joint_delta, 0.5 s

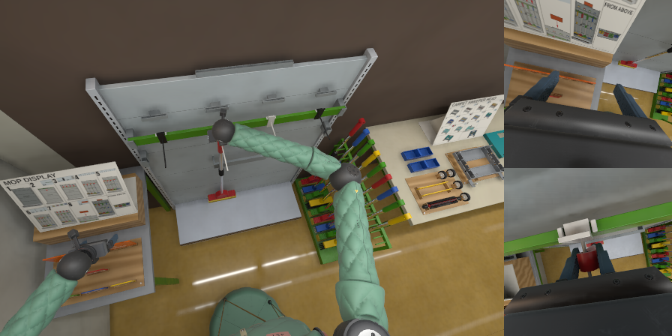R joints 78 28 -75 92 57 -87 63, 924 -50 373, 43 -2 -90, -5 -100 0, 30. L joints 76 91 -89 129 60 -56 45, 621 504 291, 51 -2 -86, -5 -100 0, 102. Torso joints 857. Base. Camera 339 67 1355, 37 -20 -91, -28 -95 9

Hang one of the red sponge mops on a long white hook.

R499499500498501500499530 L500499500499500501500501 B500500500
